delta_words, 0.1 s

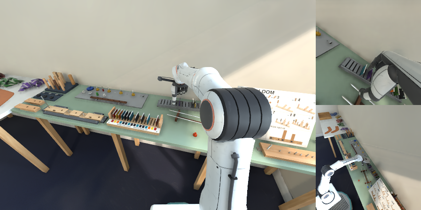R 120 519 726, -2 100 2, 21 -1 98, 51, tips 22 16 177, 21 116 178, 9 62 105, -14 57 94, -30 56 84. Camera 643, 0 62 78, 100 0 0

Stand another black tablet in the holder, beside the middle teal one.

R right 50 away 15 tipright 1 open 1t500500500i500500500m500500500r500501499l500500500
